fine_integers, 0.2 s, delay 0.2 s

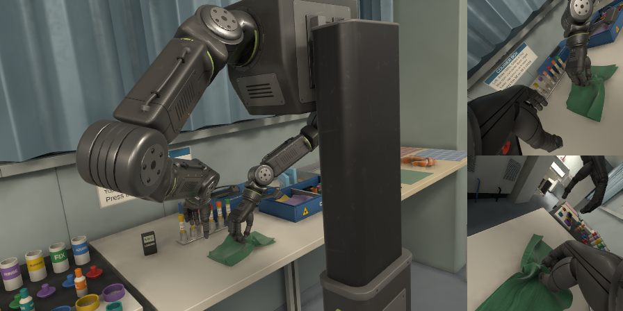R 284 3 29, 0 4 -100, 2 100 4, 0, tips 12 37 102, 18 49 105, 3 50 104, -11 47 103, -23 47 92. L 249 167 133, 13 -6 -99, -90 41 -14, 56, tips 13 -5 105, 18 -74 105, 3 -74 105, -11 -74 103, -23 -76 91. Base. Camera -464 632 473, 76 -63 -19, -65 -75 -10
28442,273,2903,267,31404,552,48,1153,3674,10185,1774,4942,10458,327,5022,10448,-1085,4741,10288,-2282,4750,9170,24893,16661,13312,-16513,25787,-1889,5629,1260,-492,10472,1794,-7381,10516,316,-7382,10531,-1071,-7428,10259,-2299,-7577,9142,0,0,0

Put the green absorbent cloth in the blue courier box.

29537,506,7516,295,31354,738,0,1461,4992,9645,1708,4031,10091,337,4576,10265,-1081,4542,10184,-2286,4729,9169,24867,16664,13303,-16507,25778,-1897,5666,1264,-464,10471,1794,-7400,10515,385,-7333,10530,-1077,-7446,10259,-2293,-7532,9117,14,16,-1
